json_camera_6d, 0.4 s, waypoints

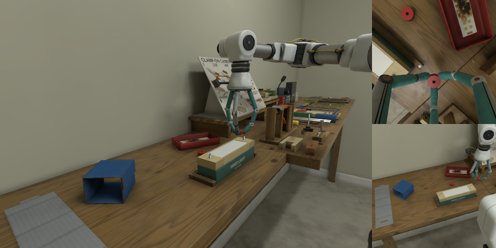R 187 26 724, 3 97 22, 46 -21 86, 20, tips 0 -15 198, 13 8 199, -16 10 199. Camera 256, -3 -97 -22
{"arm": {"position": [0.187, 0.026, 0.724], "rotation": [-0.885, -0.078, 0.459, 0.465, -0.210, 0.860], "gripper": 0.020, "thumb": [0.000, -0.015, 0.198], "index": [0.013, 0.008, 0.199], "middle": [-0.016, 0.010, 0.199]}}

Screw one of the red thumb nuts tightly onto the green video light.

{"arm": {"position": [0.183, -0.018, 0.665], "rotation": [-0.841, 0.144, -0.521, -0.540, -0.174, 0.824], "gripper": 0.005, "thumb": [0.000, 0.001, 0.193], "index": [-0.010, -0.005, 0.189], "middle": [0.008, -0.005, 0.189]}}
